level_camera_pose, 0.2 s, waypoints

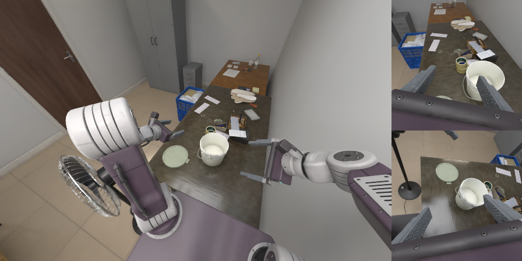R 201 429 260, -41 73 55, 36 -43 83, 110. L -109 497 493, 45 53 72, 76 20 -62, 87. Camera 941, 0 73 69, 100 0 0
R550607315459573555536457583110 L473624373545553572576520438087

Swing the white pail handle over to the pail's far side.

R550607315459573555536458583110 L474636376550557565579501438071
